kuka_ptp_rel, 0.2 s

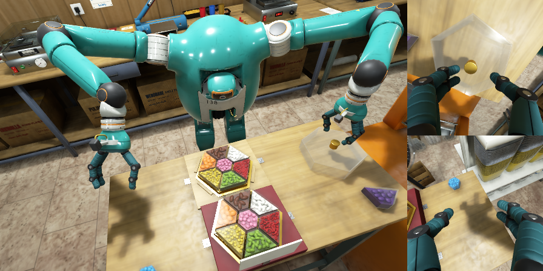R joints 132 92 -121 122 -115 56 -13, 528 -353 194, 63 -14 -76, -21 -98 0, 80, tips 0 -49 146, 12 48 147, -12 48 147. L joints 80 96 -67 118 -80 82 -108, 386 363 111, 0 0 -100, -86 -51 0, 55, tips 0 36 146, 12 -35 147, -12 -36 147. Torso joints 467. Camera 858 -94 683, -69 0 -72, 9 99 -9

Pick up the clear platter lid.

R: PTP_REL {A1 0.04, A2 0.08, A3 0.01, A4 0.09, A5 -0.02, A6 0.05, A7 0.01}
L: PTP_REL {A1 -1.32, A2 -0.83, A3 -0.57, A4 -0.18, A5 -1.90, A6 -1.54, A7 0.00}
L: GRIP(46.0)
L: SET_thumb({thumb_x 0.0, thumb_y -4.0, thumb_z 0.1})
L: SET_index({index_x 0.0, index_y 3.8, index_z 0.0})
L: SET_middle({middle_x 0.0, middle_y 3.8, middle_z 0.0})
